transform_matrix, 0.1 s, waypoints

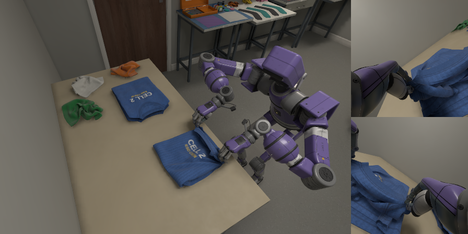R 567 -102 877, 42 1 -91, 91 0 42, 0, tips 15 47 121, 22 55 125, 5 54 124, -12 50 122. L 577 125 878, 42 0 -91, -91 0 -42, 0, tips 18 -47 121, 22 -59 126, 5 -57 125, -12 -50 122. Base. Camera 1033 463 1697, -34 -60 -73, -88 48 2
right matrix: -0.006 0.908 0.418 0.567 1.000 0.004 0.005 -0.102 0.003 0.418 -0.908 0.877; gripper: 0.000; thumb: 0.015 0.047 0.121; index: 0.022 0.055 0.125; middle: 0.005 0.054 0.124; ring: -0.012 0.050 0.122
left matrix: -0.003 -0.906 0.424 0.577 -1.000 0.005 0.003 0.125 -0.004 -0.424 -0.906 0.878; gripper: 0.000; thumb: 0.018 -0.047 0.121; index: 0.022 -0.059 0.126; middle: 0.005 -0.057 0.125; ring: -0.012 -0.050 0.122
base: 0.000 0.000 0.000

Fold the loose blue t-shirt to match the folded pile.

right matrix: -0.005 0.910 0.414 0.564 1.000 0.004 0.003 -0.103 0.001 0.414 -0.910 0.873; thumb: 0.020 0.073 0.105; index: 0.019 0.033 0.115; middle: 0.005 0.045 0.120
left matrix: -0.002 -0.910 0.415 0.575 -1.000 0.002 0.000 0.126 -0.001 -0.415 -0.910 0.874; thumb: 0.020 -0.073 0.106; index: 0.020 -0.033 0.114; middle: 0.005 -0.046 0.120
